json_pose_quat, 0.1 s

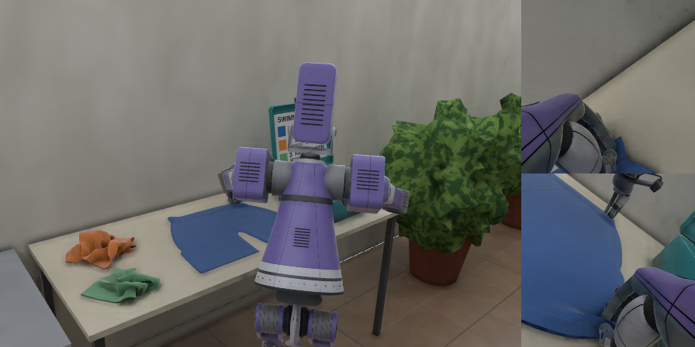R 516 6 15, 1 1 -100, 66 75 1, 5, tips 18 45 118, 21 62 123, 4 67 123, -12 70 122. L 687 371 15, 1 1 -100, -66 -75 -2, 3, tips 17 -46 117, 21 -60 122, 4 -67 123, -12 -69 122. Base. Camera -1381 -63 922, 93 15 -33, 16 -99 3
{"right": {"position": [0.516, 0.006, 0.015], "rotation": [0.001, 0.355, 0.935, 0.007], "gripper": 0.005, "thumb": [0.018, 0.045, 0.118], "index": [0.021, 0.062, 0.123], "middle": [0.004, 0.067, 0.123], "ring": [-0.012, 0.070, 0.122]}, "left": {"position": [0.687, 0.371, 0.015], "rotation": [0.009, -0.936, 0.352, -0.004], "gripper": 0.003, "thumb": [0.017, -0.046, 0.117], "index": [0.021, -0.060, 0.122], "middle": [0.004, -0.067, 0.123], "ring": [-0.012, -0.069, 0.122]}, "base": [0.000, 0.000, 0.000]}

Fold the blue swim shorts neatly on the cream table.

{"right": {"position": [0.518, 0.007, 0.014], "gripper": 0.010, "thumb": [0.016, 0.038, 0.122], "index": [0.021, 0.062, 0.124], "ring": [-0.012, 0.066, 0.122]}, "left": {"position": [0.686, 0.370, 0.015], "gripper": 0.031, "thumb": [0.015, -0.023, 0.124], "index": [0.021, -0.070, 0.125], "middle": [0.004, -0.071, 0.126], "ring": [-0.012, -0.071, 0.122]}}
